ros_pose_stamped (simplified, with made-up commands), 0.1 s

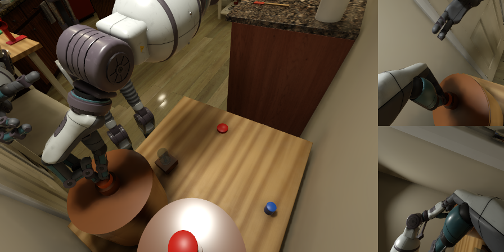R 410 -247 374, 56 80 21, 83 -54 -14, 119, tips 21 -14 152, 30 130 154, 6 130 155. L 619 -222 261, 24 -6 -97, 22 98 -1, 0, tips 21 -48 154, 25 -65 155, 8 -55 93. Base. Camera 916 -162 628, -52 36 -77, 67 74 -11
right_pose: {position: {x: 0.4104, y: -0.2470, z: 0.3742}, orientation: {x: -0.575, y: -0.249, z: -0.661, w: 0.412}}
right_gripper: {position: 0.1190}
right_thumb: {thumb_x: 0.0213, thumb_y: -0.0136, thumb_z: 0.1519}
right_index: {index_x: 0.0299, index_y: 0.1296, index_z: 0.1536}
right_middle: {middle_x: 0.0057, middle_y: 0.1303, middle_z: 0.1545}
left_pose: {position: {x: 0.6188, y: -0.2219, z: 0.2606}, orientation: {x: 0.110, y: 0.986, z: -0.016, w: 0.121}}
left_gripper: {position: 0.0000}
left_thumb: {thumb_x: 0.0212, thumb_y: -0.0484, thumb_z: 0.1536}
left_index: {index_x: 0.0249, index_y: -0.0651, index_z: 0.1552}
left_middle: {middle_x: 0.0084, middle_y: -0.0546, middle_z: 0.0926}
base: {forward: 0.0000, left: 0.0000, turn_left: 0.000}

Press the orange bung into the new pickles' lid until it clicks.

right_pose: {position: {x: 0.4108, y: -0.2473, z: 0.3734}, orientation: {x: -0.576, y: -0.249, z: -0.661, w: 0.412}}
right_thumb: {thumb_x: 0.0212, thumb_y: -0.0135, thumb_z: 0.1519}
right_index: {index_x: 0.0300, index_y: 0.1295, index_z: 0.1536}
left_pose: {position: {x: 0.6197, y: -0.2221, z: 0.2446}, orientation: {x: 0.110, y: 0.986, z: -0.015, w: 0.121}}
left_gripper: {position: 0.0001}
left_thumb: {thumb_x: 0.0242, thumb_y: -0.0714, thumb_z: 0.1446}
left_index: {index_x: 0.0299, index_y: -0.0411, index_z: 0.1452}
left_middle: {middle_x: 0.0084, middle_y: -0.0536, middle_z: 0.0886}
base: {forward: -0.0001, left: 0.0000, turn_left: 0.000}
